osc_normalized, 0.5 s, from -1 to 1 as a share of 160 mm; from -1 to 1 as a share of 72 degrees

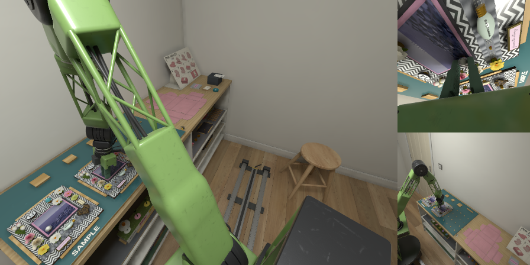R 627 62 29, 0 28 -96, -100 -3 0, 18. Base. Camera -3 131 671, 52 -58 -63, -74 -67 0

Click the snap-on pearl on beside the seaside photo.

[0.000, 0.001, 0.013, 0.000, 0.000, 0.000, 0.37, 0.000, 0.000, 0.000]
